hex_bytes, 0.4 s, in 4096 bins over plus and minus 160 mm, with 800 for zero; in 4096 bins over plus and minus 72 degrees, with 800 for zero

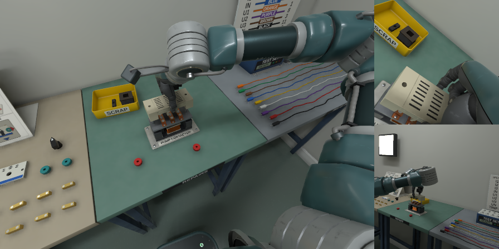R -57 334 355, 0 100 0, -43 0 90, 34, tips 15 13 124, 15 80 125, 6 45 63, -10 43 56, -22 42 51. Base. Camera 483, 0 78 62, 100 0 0

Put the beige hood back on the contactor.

7FE805856800800800CCB800800800800800800800800800800800800800800800800800800
